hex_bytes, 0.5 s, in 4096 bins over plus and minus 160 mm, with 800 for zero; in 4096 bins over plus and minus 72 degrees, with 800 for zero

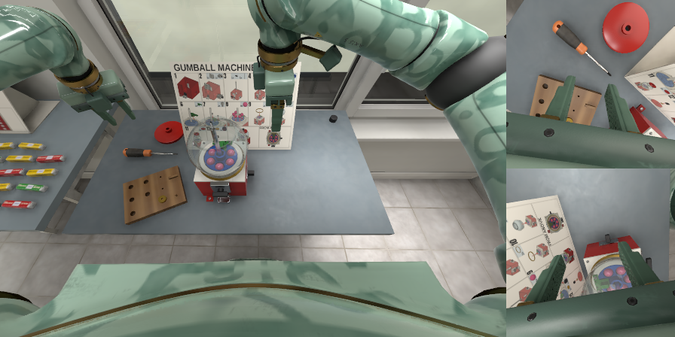R 53 279 313, 7 100 5, -2 5 -100, 69. L -369 337 363, -11 98 17, 87 1 49, 40. Base. Head 0 60. Camera 556, 0 86 50, 100 0 0

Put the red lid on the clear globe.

D787009F986484C4695E4800800800800800800A39800800800800800
